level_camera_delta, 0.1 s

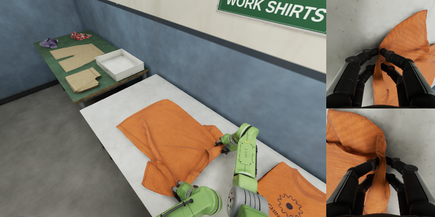R 340 799 458, -14 95 28, 64 30 -71, 0, tips 19 -4 146, 18 11 147, -18 5 146, -18 -5 148. L 70 799 219, -31 88 35, -59 -47 66, 0, tips 18 5 148, 18 -10 148, -18 -6 148, -18 5 146. Base. Head 0 46. Camera 831, 0 72 70, 100 0 0

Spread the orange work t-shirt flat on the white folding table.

R500500500500500500526t500475500i500517499m500523500r500478499 L500500500500500500525t500523499i500482498m500479498r500523500 B500500500
